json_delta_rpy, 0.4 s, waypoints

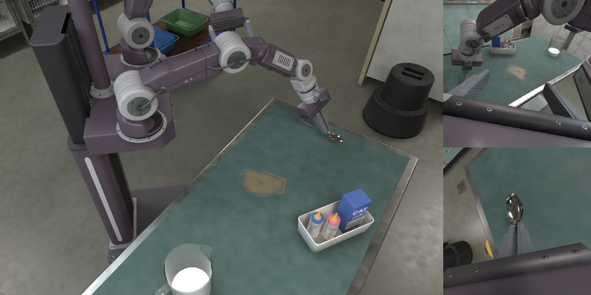R 680 -143 72, 46 -19 -87, -79 -53 -30, 5. L 391 58 296, 11 -88 -46, -99 -7 -10, 110. Camera 169 -984 929, 11 68 -72, 99 -16 0

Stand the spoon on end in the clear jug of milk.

{"right": {"position": {"x": -63.0, "y": -45.9, "z": 21.2}, "rotation": {"roll": -5.7, "pitch": 0.7, "yaw": 14.2}, "grip": 0.00}, "left": {"position": {"x": -0.2, "y": -0.1, "z": 0.1}, "rotation": {"roll": 0.1, "pitch": -0.1, "yaw": 0.0}}}
